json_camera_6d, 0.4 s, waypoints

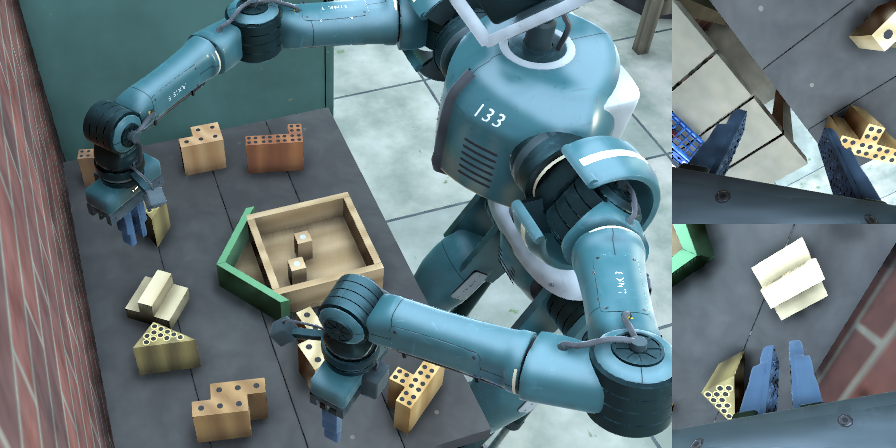R -309 13 1384, -1 70 71, -56 58 -59, 12. L 16 236 1151, -1 68 73, 51 -63 59, 67. Base. Camera 1147, 0 -68 -73
{"right": {"position": [-0.309, 0.013, 1.384], "rotation": [0.827, 0.408, -0.386, -0.562, 0.584, -0.586], "gripper": 0.012}, "left": {"position": [0.016, 0.236, 1.151], "rotation": [-0.862, -0.378, 0.337, 0.506, -0.627, 0.592], "gripper": 0.067}, "base": [0.000, 0.000, 0.000]}

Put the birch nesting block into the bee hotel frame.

{"right": {"position": [-0.298, 0.015, 1.382], "rotation": [0.569, 0.519, -0.638, -0.819, 0.293, -0.493], "gripper": 0.039}, "left": {"position": [0.016, 0.235, 1.151], "rotation": [-0.862, -0.378, 0.338, 0.507, -0.627, 0.591], "gripper": 0.067}, "base": [0.000, 0.000, 0.000]}
